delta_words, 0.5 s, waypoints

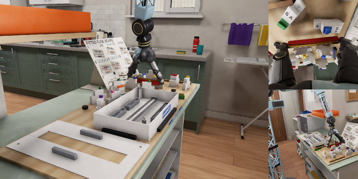R 68 277 1158, 10 97 24, -82 -6 58, 152, tips 0 -97 174, 30 91 178, 0 101 172, -30 101 172. Camera 352, 1 29 96, 100 -2 0

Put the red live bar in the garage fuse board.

R right 4 up 82 near 51 tipnear 2 ccw 13 tipright 1t500509504i500483505m500499501r500499501
